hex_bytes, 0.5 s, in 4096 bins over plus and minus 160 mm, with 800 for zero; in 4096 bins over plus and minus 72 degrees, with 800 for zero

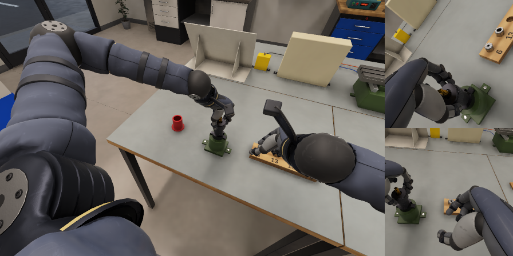R 182 390 295, -39 86 31, 69 5 73, 19, tips 15 23 124, 15 70 125, 7 43 74, -10 40 66, -21 39 60. L 102 451 447, -1 100 0, -78 0 -62, 35, tips 17 -20 124, 24 -69 125, 6 -71 125, -10 -41 57, -22 -41 52. Base. Camera 1452, 0 73 68, 100 0 0

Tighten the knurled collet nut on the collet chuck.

800800800800800800CE08008008008008008008008008008008008008008008008057FD8007FF7FFBDEC987F38008018008008008008008007FF7F37F3800800800800800800
